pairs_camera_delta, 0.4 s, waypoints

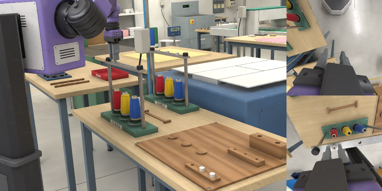R -131 -174 1700, 6 97 24, 48 18 -86, 25. L -463 -243 1754, 6 97 25, -100 6 2, 41. Base. Camera 534, -6 -97 -25

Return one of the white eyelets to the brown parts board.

R: position x=+1 y=+10 z=+2 rotation rx=-0.1 ry=+0.0 rz=+0.0 | L: position x=+0 y=+0 z=+0 | base forward=+0 left=+0 turn_left=+0.0
